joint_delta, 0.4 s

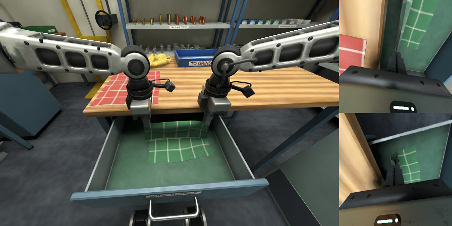R joints 121 38 -122 112 -71 71 -27, 400 -154 811, -1 0 -100, -100 -2 1, 2. L joints 109 25 -106 106 105 -78 -13, 397 62 814, -1 0 -100, -100 -2 1, 2. Torso joints 237. Base. Head -3 43. Camera 123 -4 1115, 73 -4 -68, -5 -100 0

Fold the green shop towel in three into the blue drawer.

R496511489545475481535498 L501504485545487523538498 T501 B500500500 E501500
